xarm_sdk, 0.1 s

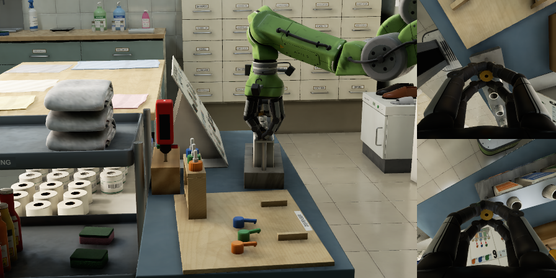R 445 -253 143, 0 0 -100, 28 96 0, 0, tips 19 -5 146, 18 2 145, -18 5 147, -18 -3 146. L 439 -12 143, 0 0 -100, 96 -29 0, 0, tips 18 5 146, 18 -5 146, -18 -5 145, -18 5 145. Base. Camera 433 1471 519, 9 -96 -26, -100 -9 -1
right.set_servo_cartesian([445.1, -252.5, 143.3, 179.9, 0.1, 163.8])
right.set_gripper_position(0)
right.move_thumb(18.7, -5.2, 146.4)
right.move_index(18.4, 1.8, 145.4)
right.move_middle(-18.4, 5.1, 146.7)
right.move_ring(-18.4, -2.7, 146.3)
left.set_servo_cartesian([439.4, -12.3, 142.7, 179.9, 0.1, 73.3])
left.set_gripper_position(0)
left.move_thumb(18.4, 5.2, 145.8)
left.move_index(18.4, -5.0, 145.9)
left.move_middle(-18.4, -5.1, 145.4)
left.move_ring(-18.4, 5.2, 145.4)
base.move(0.0, 0.0, 0.0)

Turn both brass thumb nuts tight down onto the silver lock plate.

right.set_servo_cartesian([445.1, -253.0, 143.6, 180.0, 0.1, 134.8])
right.move_thumb(18.0, 9.5, 138.6)
right.move_index(18.4, -18.1, 134.4)
right.move_middle(-18.4, -18.8, 133.8)
right.move_ring(-18.4, 18.3, 133.8)
left.set_servo_cartesian([439.4, -12.5, 142.0, 180.0, 0.1, 44.7])
left.set_gripper_position(3)
left.move_thumb(17.9, -9.9, 137.6)
left.move_index(18.4, 17.6, 133.3)
left.move_middle(-18.4, 16.1, 133.1)
left.move_ring(-18.4, -16.2, 133.0)
